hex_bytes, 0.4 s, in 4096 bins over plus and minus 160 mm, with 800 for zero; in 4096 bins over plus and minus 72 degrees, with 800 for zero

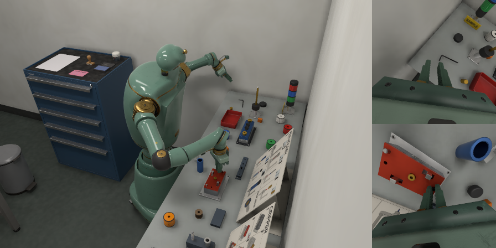R 122 1093 1107, 1 100 1, -38 -1 93, 8. L 265 1007 1890, 65 76 3, 6 -1 -100, 19. Base. Camera 1157, -2 59 81, 100 4 0

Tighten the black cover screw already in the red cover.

8007FF8007F8806D20FF2800800800800800800D48800800800
